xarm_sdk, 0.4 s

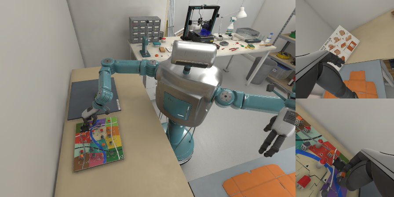R 591 -360 833, 5 -1 -100, 80 -59 5, 2, tips 15 34 124, 16 58 126, 7 45 64. L 360 421 1126, 0 0 -100, -100 0 0, 96, tips 15 12 123, 21 -106 124, 4 -106 125. Base. Camera 863 223 1578, -62 -40 -68, -58 81 5
right.set_servo_cartesian([591.0, -359.9, 832.8, 177.1, -1.4, 53.7])
right.set_gripper_position(16)
right.move_thumb(15.5, 34.5, 123.7)
right.move_index(15.8, 58.0, 125.9)
right.move_middle(6.6, 44.6, 64.4)
left.set_servo_cartesian([360.2, 421.4, 1126.5, 180.0, 0.0, -90.0])
left.set_gripper_position(850)
left.move_thumb(15.1, 12.0, 123.1)
left.move_index(21.2, -105.7, 124.2)
left.move_middle(4.1, -106.2, 125.3)
base.move(0.0, 0.0, 0.0)

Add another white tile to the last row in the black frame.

right.set_servo_cartesian([587.9, -363.8, 831.2, 177.3, -1.3, 53.6])
right.set_gripper_position(0)
right.move_thumb(15.9, 40.4, 122.1)
right.move_index(16.9, 51.0, 123.3)
right.move_middle(6.6, 44.6, 64.2)
left.set_servo_cartesian([360.0, 421.3, 1126.7, 180.0, 0.0, -90.0])
base.move(-0.1, -0.1, 0.0)
